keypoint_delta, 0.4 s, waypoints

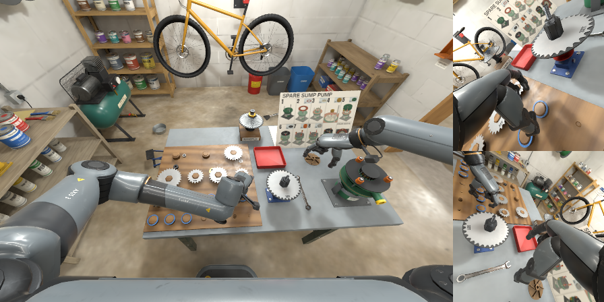R 357 500 376, 0 100 -1, -78 0 63, 52, tips 17 0 124, 28 93 125, 6 44 75, -13 40 67. L 72 639 307, 1 100 1, -43 1 -90, 31, tips 17 -14 109, 27 -79 110, 6 -44 75, -13 -40 67. Base. Head 0 50. Camera 708, 0 77 64, 100 0 0

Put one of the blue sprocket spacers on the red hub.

R500500499499501507503500498t499500500i500500500m500500499r500500500 L498550499495499495501500503t500501501i500500500m500500500r500500500 B500500500 E500500
